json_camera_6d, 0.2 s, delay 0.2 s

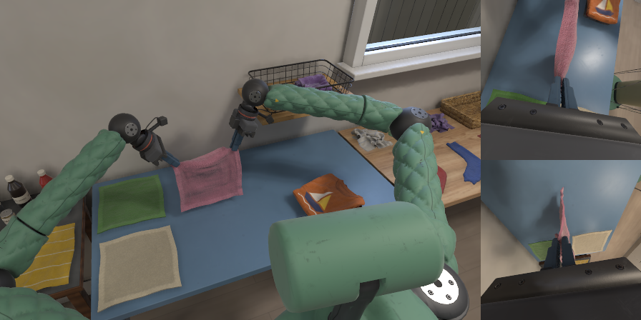R -22 -48 1106, -33 81 49, 37 59 -72, 6. L -218 7 1047, 56 47 68, 38 59 -72, 4. Base. Camera 1714, -1 -77 -64
{"right": {"position": [-0.022, -0.048, 1.106], "rotation": [0.865, 0.057, 0.499, 0.375, 0.587, -0.717], "gripper": 0.006}, "left": {"position": [-0.218, 0.007, 1.047], "rotation": [0.739, -0.658, -0.147, 0.379, 0.585, -0.717], "gripper": 0.004}, "base": [0.000, 0.000, 0.000]}

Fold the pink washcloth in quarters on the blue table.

{"right": {"position": [-0.018, -0.033, 1.114], "rotation": [0.864, 0.055, 0.501, 0.375, 0.593, -0.712], "gripper": 0.007}, "left": {"position": [-0.214, 0.022, 1.055], "rotation": [0.741, -0.653, -0.153, 0.379, 0.596, -0.708], "gripper": 0.000}, "base": [0.000, 0.000, 0.000]}
